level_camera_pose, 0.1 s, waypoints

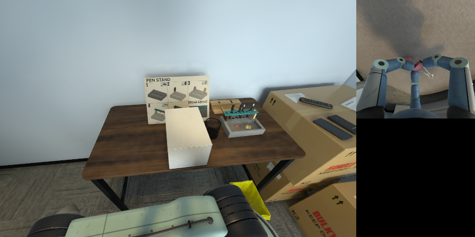R -442 880 -50, -4 100 5, -41 3 -91, 17, tips 0 -12 130, 21 11 131, -13 6 131. Base. Head -58 42. Camera 1384, 0 67 74, 100 0 0
R389720238496600505459503409017t500500500i500500500m500500500 B500500500 E500500

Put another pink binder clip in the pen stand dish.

R389720238496600505459503409003i497499498m505499497 E504500
